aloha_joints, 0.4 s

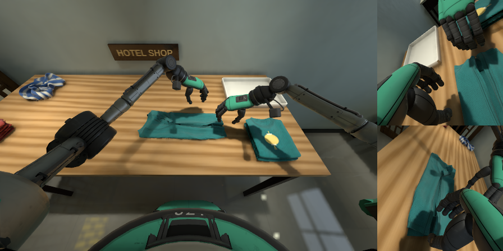R joints 52 59 -55 101 100 -61 -51, 465 -168 895, 2 8 -100, 20 98 8, 46, tips 15 16 124, 21 77 125, 4 77 125, -13 78 122, -28 79 109. L joints 61 11 -48 63 73 -69 -45, 581 -39 906, 2 -9 -100, -22 97 -9, 45, tips 15 -17 124, 21 -76 125, 4 -77 125, -13 -77 122, -28 -80 109. Torso joints 277. Base. Head 0 48. Camera 117 0 1323, 60 0 -80, 0 -100 0
[1.072, 0.184, -0.834, 1.095, 1.275, -1.208, -0.787, 0.47, 0.015, -0.017, 0.124, 0.021, -0.076, 0.125, 0.004, -0.077, 0.125, -0.013, -0.077, 0.122, -0.028, -0.080, 0.109, 0.901, 1.026, -0.963, 1.768, 1.737, -1.057, -0.885, 0.48, 0.015, 0.016, 0.124, 0.021, 0.077, 0.125, 0.004, 0.077, 0.125, -0.013, 0.078, 0.122, -0.028, 0.079, 0.109, 0.277, 0.000, 0.000, 0.000, 0.000, 0.839]

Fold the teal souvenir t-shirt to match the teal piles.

[1.130, -0.012, -0.903, 0.884, 1.282, -1.201, -0.915, 0.47, 0.015, -0.016, 0.124, 0.021, -0.076, 0.125, 0.004, -0.077, 0.125, -0.013, -0.077, 0.122, -0.028, -0.079, 0.109, 0.934, 0.973, -1.014, 1.722, 1.756, -1.134, -1.010, 0.48, 0.015, 0.016, 0.124, 0.021, 0.077, 0.125, 0.004, 0.077, 0.125, -0.013, 0.077, 0.122, -0.028, 0.080, 0.109, 0.277, 0.000, 0.000, 0.000, 0.000, 0.838]
